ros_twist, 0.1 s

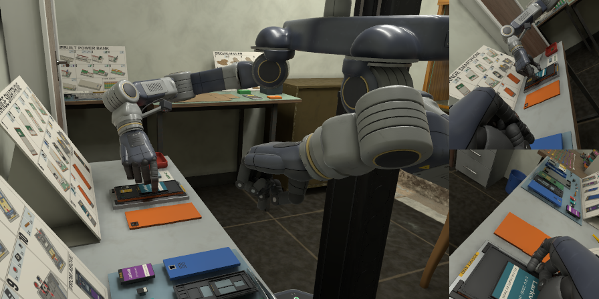R 468 -58 24, -15 1 -99, -3 100 1, 32, tips 16 15 110, 15 79 112, 6 45 63, -10 43 56, -22 42 51. L 367 314 138, 12 -32 -94, -33 88 -34, 0, tips 21 -44 80, 17 -48 124, 6 -44 75, -10 -40 66, -22 -39 60. Base. Camera 611 757 380, -36 -88 -30, -93 36 3

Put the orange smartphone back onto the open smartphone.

right_twist: {linear: {x: -0.008, y: -0.005, z: 0.031}, angular: {x: 0.00, y: 0.00, z: 0.00}}
right_gripper: {position: 0.033}
right_thumb: {thumb_x: -0.013, thumb_y: -0.006, thumb_z: 0.000}
right_index: {index_x: 0.001, index_y: 0.011, index_z: 0.000}
right_middle: {middle_x: 0.000, middle_y: 0.000, middle_z: 0.040}
right_ring: {ring_x: 0.000, ring_y: -0.020, ring_z: 0.010}
right_little: {little_x: 0.000, little_y: 0.000, little_z: 0.020}
left_twist: {linear: {x: 0.000, y: 0.000, z: 0.000}, angular: {x: 0.00, y: 0.00, z: 0.00}}
left_gripper: {position: 0.000}
left_thumb: {thumb_x: 0.000, thumb_y: 0.000, thumb_z: 0.000}
left_index: {index_x: 0.000, index_y: 0.000, index_z: 0.000}
left_middle: {middle_x: 0.000, middle_y: 0.000, middle_z: 0.000}
left_ring: {ring_x: 0.000, ring_y: 0.000, ring_z: 0.000}
left_little: {little_x: 0.000, little_y: 0.000, little_z: 0.000}
cmd_vel: {linear: {x: 0.000, y: 0.000}, angular: {z: 0.00}}
